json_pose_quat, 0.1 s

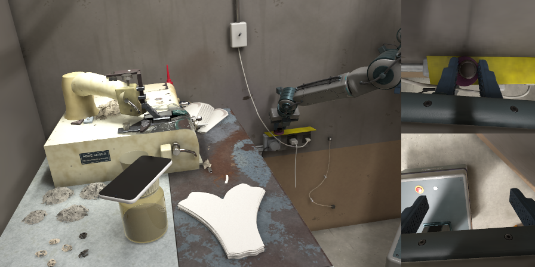R 359 -240 740, 0 0 -100, 0 -100 0, 110. L 743 57 603, 40 -46 -79, -75 -66 0, 26. Camera 117 1360 1212, 58 -71 -40, -79 -60 -8
{"right": {"position": [0.359, -0.240, 0.740], "rotation": [0.000, 1.000, 0.000, -0.001], "gripper": 0.110}, "left": {"position": [0.743, 0.057, 0.603], "rotation": [0.133, 0.861, -0.391, 0.295], "gripper": 0.026}}

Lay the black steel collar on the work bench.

{"right": {"rotation": [0.001, 1.000, 0.000, -0.001]}, "left": {"position": [0.737, 0.065, 0.615], "gripper": 0.021}}
